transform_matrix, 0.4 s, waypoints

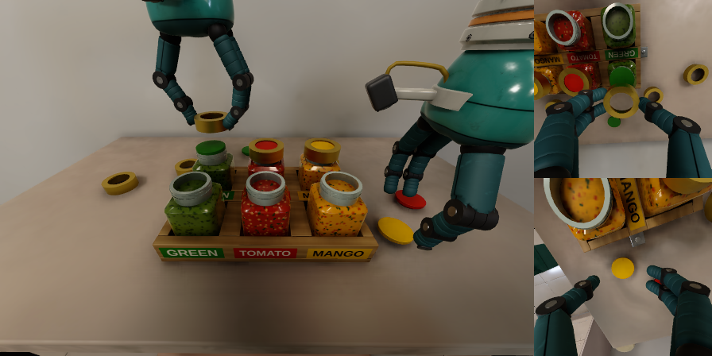R 346 -168 51, 1 -1 -100, 96 -29 1, 65, tips 0 -41 145, 12 41 147, -12 40 147. L 451 79 126, 0 -1 -100, 14 99 -1, 40, tips 0 28 145, 12 -29 147, -12 -29 146. Base. Head 0 35. Camera 196 0 195, 82 0 -57, 0 -100 0
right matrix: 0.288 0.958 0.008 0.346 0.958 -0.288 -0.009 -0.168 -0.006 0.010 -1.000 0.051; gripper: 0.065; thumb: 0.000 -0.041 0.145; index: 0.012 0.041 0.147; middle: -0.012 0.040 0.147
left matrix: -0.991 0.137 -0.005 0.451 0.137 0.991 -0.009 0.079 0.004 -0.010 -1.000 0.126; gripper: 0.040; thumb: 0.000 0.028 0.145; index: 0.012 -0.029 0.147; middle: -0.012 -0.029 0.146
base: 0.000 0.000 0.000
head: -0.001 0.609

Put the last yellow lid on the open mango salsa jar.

right matrix: 0.287 0.958 0.008 0.347 0.958 -0.287 -0.009 -0.165 -0.006 0.011 -1.000 0.016; gripper: 0.047; thumb: 0.000 -0.034 0.146; index: 0.012 0.034 0.147; middle: -0.012 0.034 0.147
left matrix: -0.997 -0.073 -0.001 0.430 -0.072 0.997 -0.019 0.081 0.003 -0.018 -1.000 0.112; gripper: 0.025; thumb: 0.000 -0.005 0.130; index: 0.012 -0.002 0.137; middle: -0.012 -0.002 0.138
